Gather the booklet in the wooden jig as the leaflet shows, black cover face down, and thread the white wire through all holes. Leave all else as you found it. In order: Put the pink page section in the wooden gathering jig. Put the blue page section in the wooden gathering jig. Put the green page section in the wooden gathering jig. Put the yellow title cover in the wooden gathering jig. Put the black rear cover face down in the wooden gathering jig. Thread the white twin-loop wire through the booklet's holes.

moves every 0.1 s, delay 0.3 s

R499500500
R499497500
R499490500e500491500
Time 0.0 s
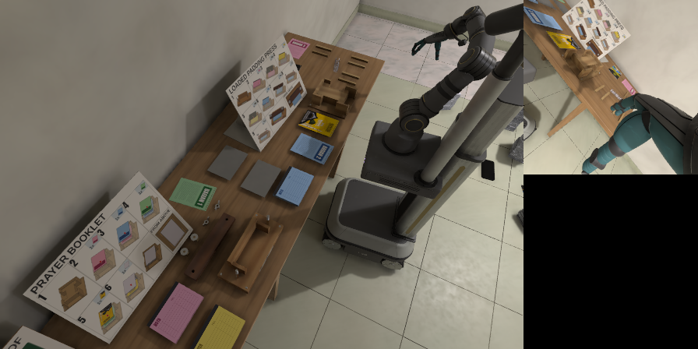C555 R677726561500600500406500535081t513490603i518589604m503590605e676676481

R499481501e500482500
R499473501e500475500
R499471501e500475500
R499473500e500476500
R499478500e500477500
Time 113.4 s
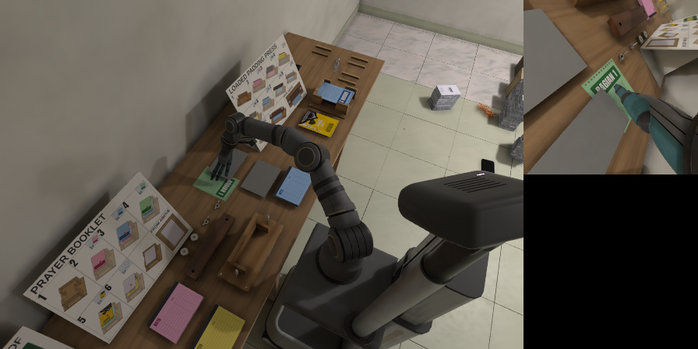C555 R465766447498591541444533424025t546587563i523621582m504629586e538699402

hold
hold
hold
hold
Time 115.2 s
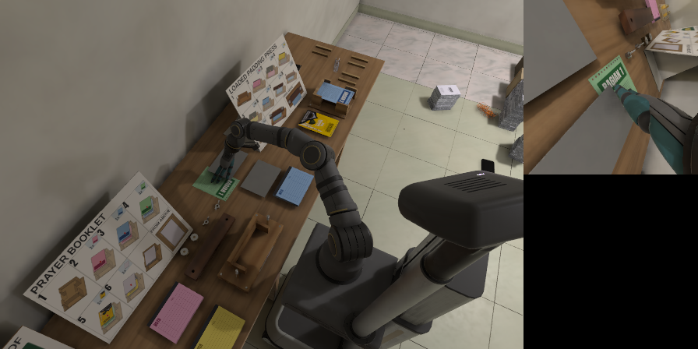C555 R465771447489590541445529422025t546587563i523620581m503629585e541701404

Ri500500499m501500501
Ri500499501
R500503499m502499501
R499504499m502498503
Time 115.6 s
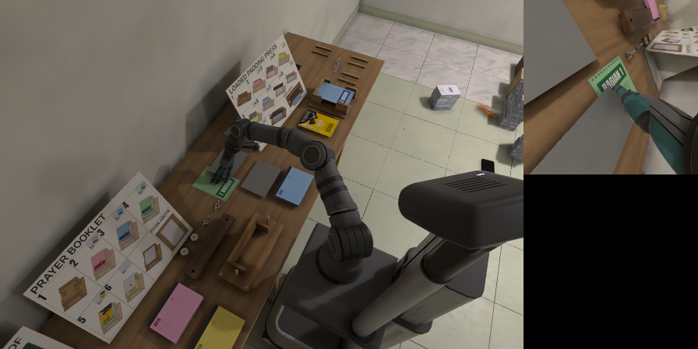C555 R465771447489591541445529422026t546587563i522621580m503629585e542701404

R499505498i500499502m502498502
R498506498501500499500i501498502
R498506497
R498506497i501498502m503499501
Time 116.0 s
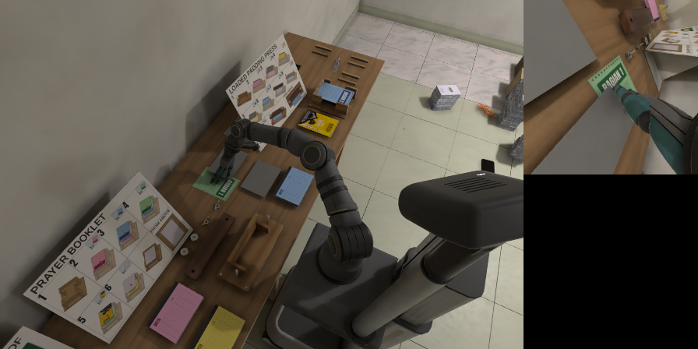C555 R465772447489591541445528422026t546587563i522621580m503630585e542701404

R497506496i501498503m503499501
R497506496
Ri502498503m504498502
hold
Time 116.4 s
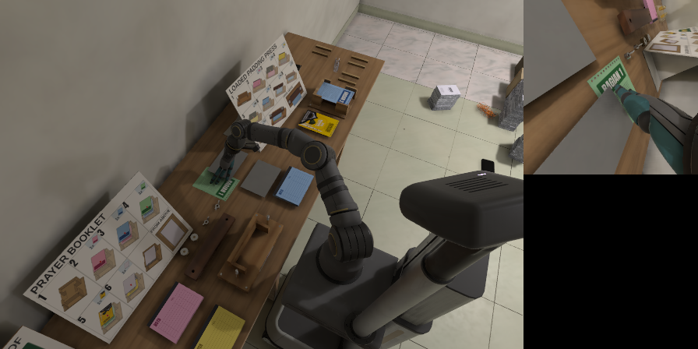C555 R464772446488591540444527422025t546587563i522621581m502629585e542701404

Ri503499501
Ri503498502
Ri504499502m504498502
R499505499
R499501500i504499501m505498503
R500497500i504498502m505498502
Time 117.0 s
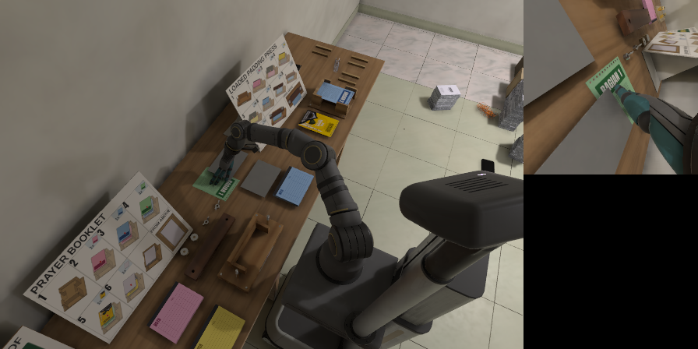C555 R464772445488591539444526421025t546587563i521621581m503629585e542701404

R500490502i504498502m504498502
R502484503i503499500
R502477505i501501498m500501500
R502475504i498503497m497502499
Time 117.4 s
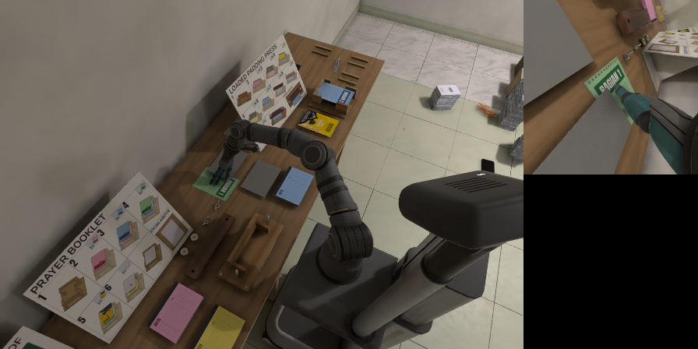C555 R464771445488591539444527422025t546587563i522620583m505628586e542701404

R501482503m497501499
Ri498503497m498501498
Ri499502497
Ri500502497m499502497
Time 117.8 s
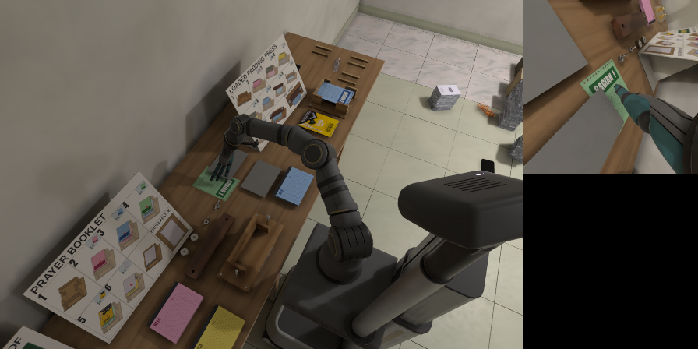C555 R464764447489590541445529422024t546587563i524618585m506629586e542697402

hold
Rt501500500i500500499m500501499
Rt509493504i499496504m500500499
Rt519473517i498488511m500491507
Rt511448532i496479516m500478515
Rt483428538i497477514m500468515
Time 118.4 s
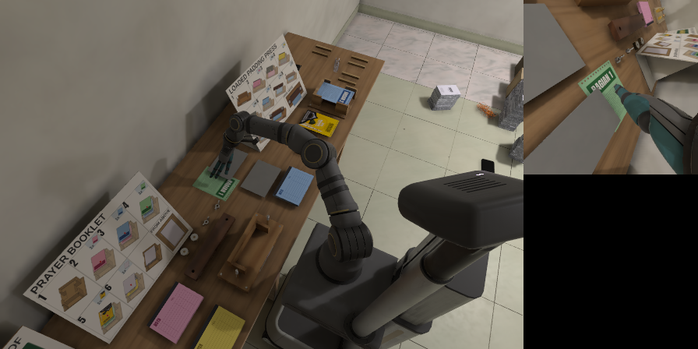C555 R464762447490590541445529422024t547587563i522619583m504627588e542696402

Rt451427525i498484508
Rt458451510m500485503
Rt472474499m500493501
Rt489490497
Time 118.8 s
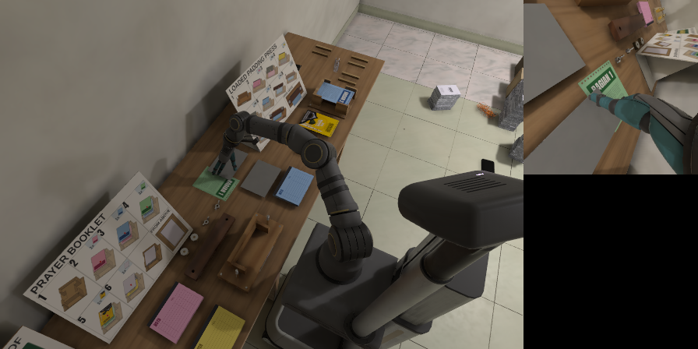C555 R465762447490590541445529422049t560540594i519597601m504606602e542696402

R499500499500501500500t494502500i500499500m500496500
R494500497498508500500t497510500i500493500m500491500
R489500494496515500500t498515501i500491500m500488500
R485500492495519500500t499513500i500492499m500488500
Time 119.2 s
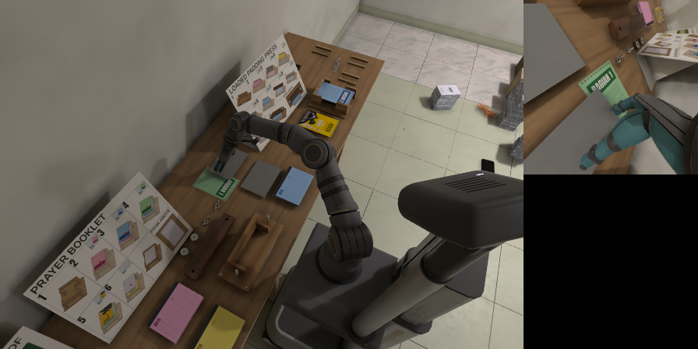C555 R464762447490590541445529422081t516491604i518586605m504590605e542696402

R484500492495520500500t500512500i500492499m500488500
R484499492495521500500t500511500i500490500m500488500
R484499492495521500500t500512500i500488500m500488500
R484500492495521500500t500511500i500488500m500488500
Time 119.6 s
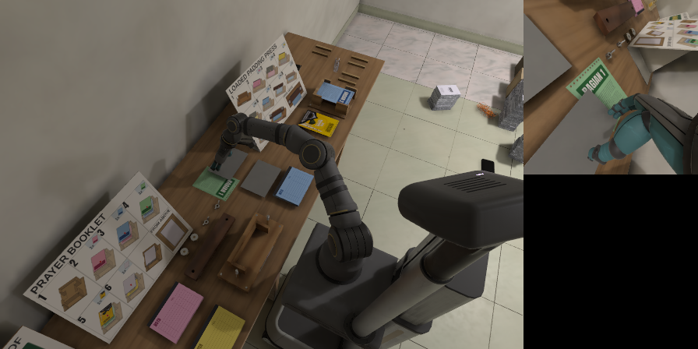C555 R462762445495592539436527428063t513503605i518577606m504580605e540696401

R484500492495520500500t500506500i500491500m499491500
R485500493495520501500t501508498i500494499m500497499
R484500492495520501500t500500499i500498500m500498500
R484500492495521500500t500503499i500496499m500498499
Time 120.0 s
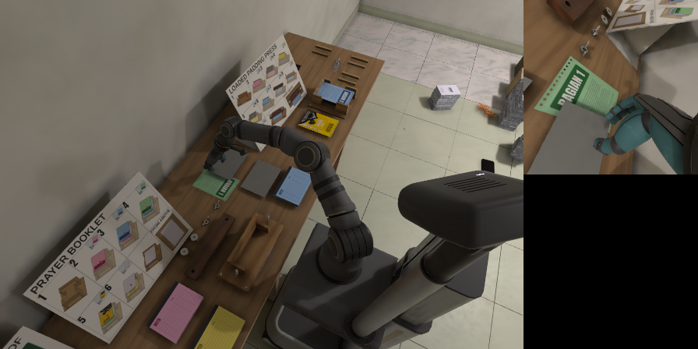C555 R456762442505594533419523446035t513517605i518564606m504565605e536694399

R484500492495521500500t501514496i500489497m500494498
R485499492495521500500t500501501i500498500m500497500
R485500493495520501500t500506499i500495499m500497500
R485500493495520500500t499493502i500505501m500501501
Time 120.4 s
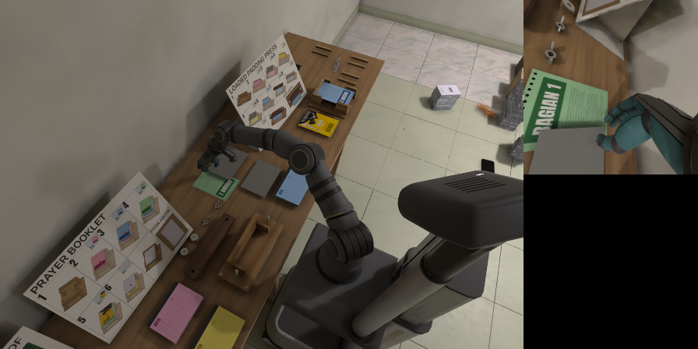C555 R450763438513596523406520471022t513523604i518557605m504558605e531693396

R485500492495520500500i500504501
R485500492495521500500m500501501
R485500492495521500500
R485500493495521500500
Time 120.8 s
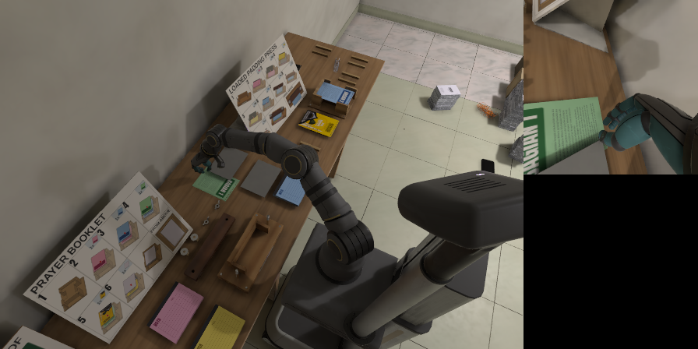C555 R445763435517597514402519493011t513529603i518551604m504554604e526693393

R485501493495520500500
R488507494496517500500
R491514495497513500500
R495519497
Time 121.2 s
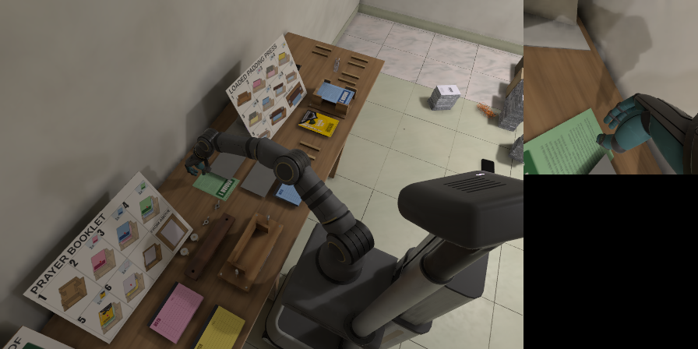C555 R440763432520598502404519518019t512524604i518555605m504555605e520694389

R498519499499503501500
R499513500
R500506501
hold
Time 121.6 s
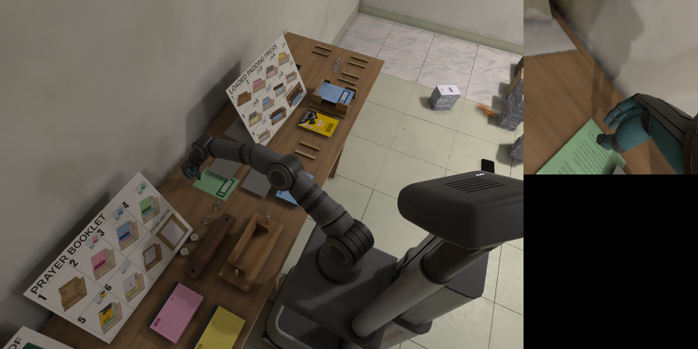C555 R435767429520598492410521537019t512524604i518555605m504555605e516698387

hold
hold
R501501500
R501503499
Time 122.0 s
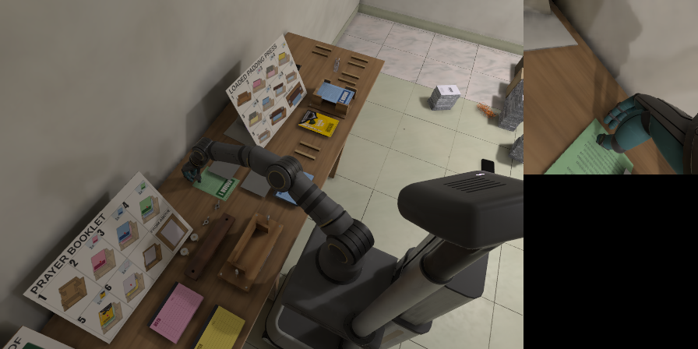C555 R435771429519598492410521538019t512524604i518555605m504555605e516699387

R503503499
R504502498
R505502496500500499500
R505502495
R504502495
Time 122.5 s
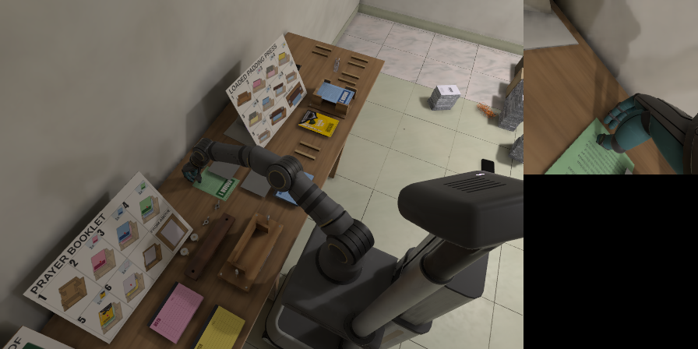C555 R435771429518598492409520537019t512524604i518555605m504555605e516699387

R504502494
R504502493
R504502493
R503503494i500498500m500497499
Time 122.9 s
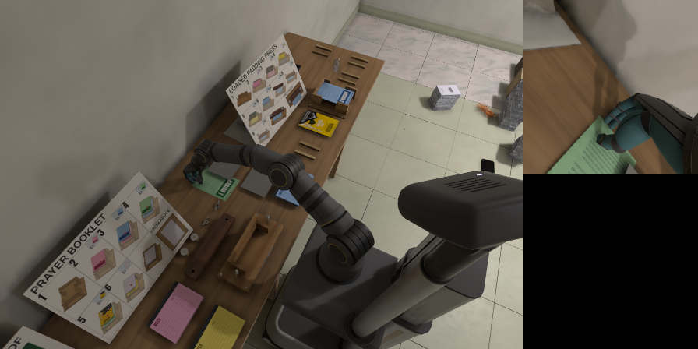C555 R436771428519598492410520538020t512524604i518555605m504555605e517696387

Ri500496500m500495499
Ri501495500m501494499
Rm501493498
R503504496i501494499m501492498
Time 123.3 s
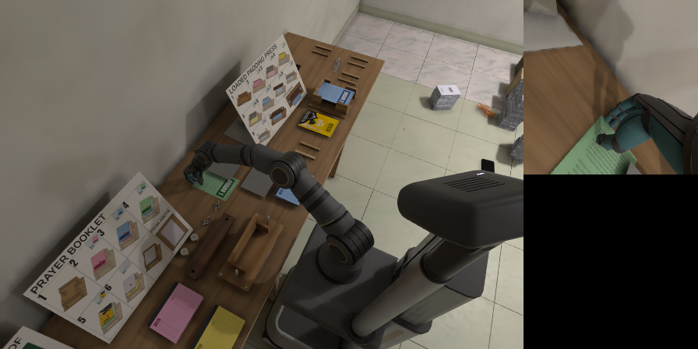C555 R437771427518598493410520538023t512524604i517558606m503559606e518694387

hold
Ri501493498m501491497
hold
R504504494i501492498m500490496
R506504492m500489496
R507505490i500491498
R508506490m501487495
R508506489i500488497m501486495
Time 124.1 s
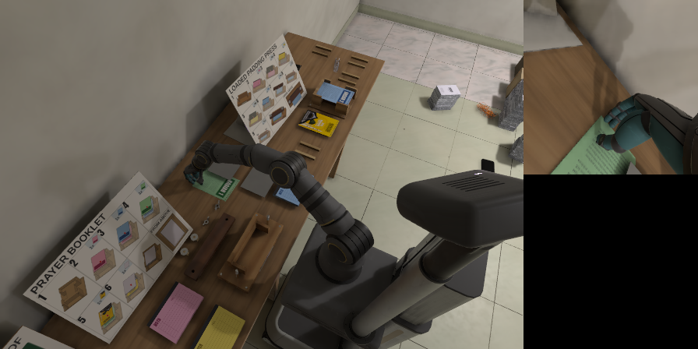C555 R437771427518598493410519538023t512523604i518558606m503559606e518693386

R509507488m502484494
Ri501485496m502482494
Ri501483496m502480493
Ri501481495m502478492
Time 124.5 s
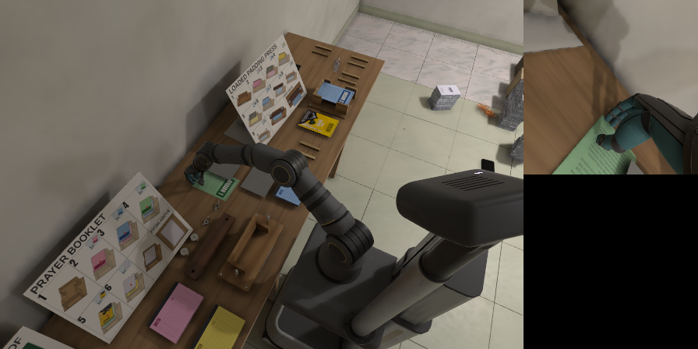C555 R438771426517598494410518539026t512523604i517561606m502562607e519691386

Ri500480495m502477492
Ri500479494m502475491
Ri499478494m501474490
R501498498500500500500t500498500i499479494m500475490
Ri499479493m500475489
Ri500480493m501476488
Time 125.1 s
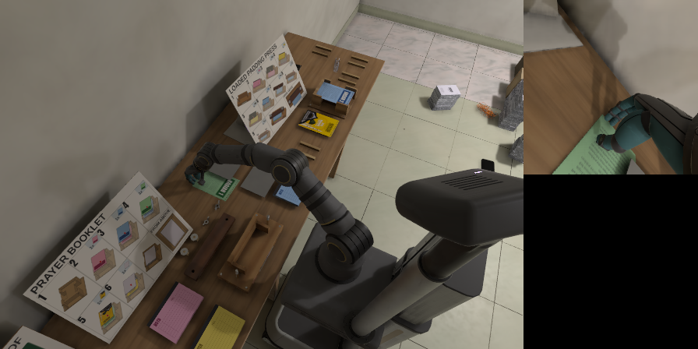C555 R438771426516598494410517539027t512523604i518562606m504563607e519690386

Ri500498499m500495497
R500500501i501512504m500513506
R500499501t500502500i500512505m500514508
R501492500500496499500m500510505
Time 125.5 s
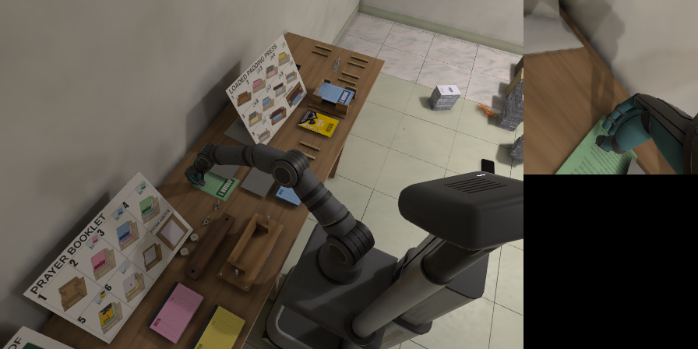C555 R438770425516599495410517539007t512521604i517542600m504539596e519690385

R502484498501491497500i500503501
R503485497501486496500
R504491495501483494500
R504497495501481494500
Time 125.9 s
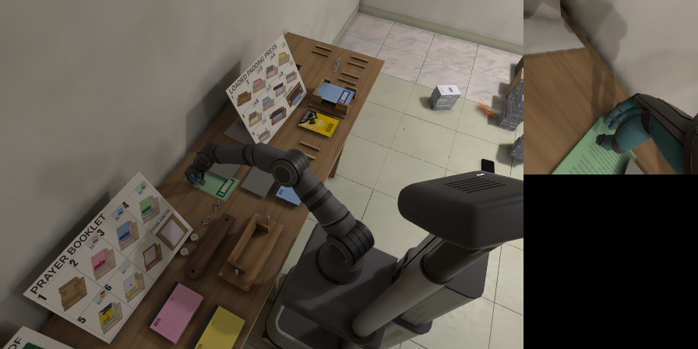C555 R439769426517598495409518537019t512523604i518554605m504554605e520690386

R504499495501481493500m500501500
R504499495501481493500
R504500494501481493500
R504500495502480494500
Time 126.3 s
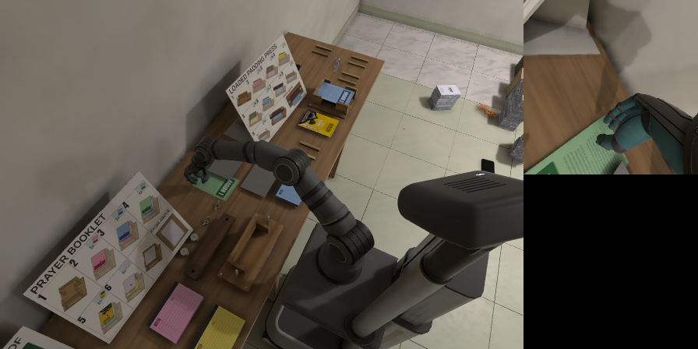C555 R440765424524597502404524516019t512523604i518555605m504554605e520690387

R504499495501480494500
R505499495501481493500
R504499495501481493500
R505500495502481493500
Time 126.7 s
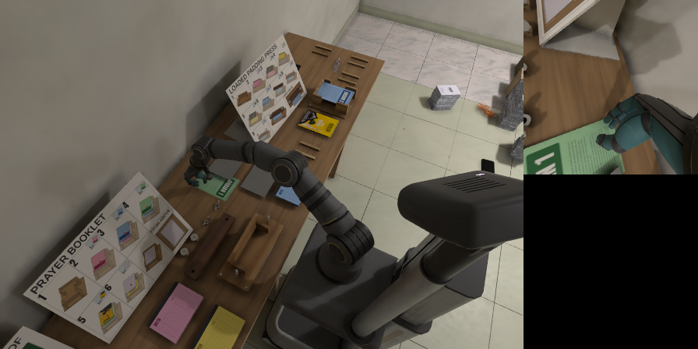C555 R442765422531594511405532493020t512523604i518555605m504555605e519693387

R505499495502481494500
R505499494501481494500
R504499494501480493500
R505500494501480493500
